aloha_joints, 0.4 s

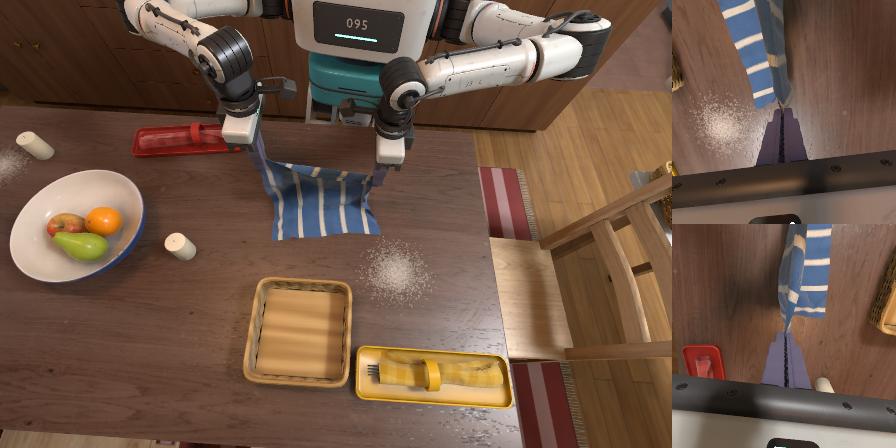R joints 109 33 -90 91 106 -100 -39, 475 -153 185, 1 0 -100, 99 13 1, 2. L joints 116 30 -103 100 112 -87 -15, 438 111 150, 1 0 -100, -99 -14 -1, 3. Torso joints 233. Base. Camera 854 82 754, -42 -7 -90, -19 98 2
[2.033, 0.526, -1.798, 1.749, 1.955, -1.512, -0.266, 0.02, 1.900, 0.583, -1.564, 1.587, 1.845, -1.746, -0.676, 0.01, 0.233, 0.000, 0.000, 0.000]

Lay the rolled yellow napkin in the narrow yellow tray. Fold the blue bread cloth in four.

[2.007, 0.543, -1.808, 1.834, 1.929, -1.471, -0.206, 0.05, 1.870, 0.636, -1.569, 1.704, 1.830, -1.712, -0.618, 0.00, 0.233, 0.000, 0.000, 0.000]
